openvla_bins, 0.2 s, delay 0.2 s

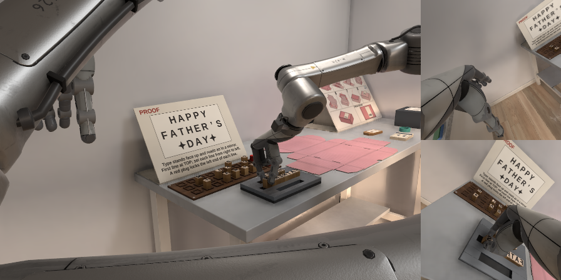R 147 98 866, 7 97 22, -60 -14 79, 3, tips 16 37 134, 17 63 135, 7 48 67, -11 47 60. L -180 -20 442, 5 97 25, 68 15 -72, 104, tips 9 10 133, 25 -112 135, 6 -113 135, -11 -113 131. Base. Camera 364, -5 -97 -25

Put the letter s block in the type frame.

129 130 128 129 128 129 0 128 120 131 127 136 132 128 128 128 128 128 128 128 128 128 128 128 128 255 128 128 128 128 128 128 128 128 128 128 128 128 128 128 128
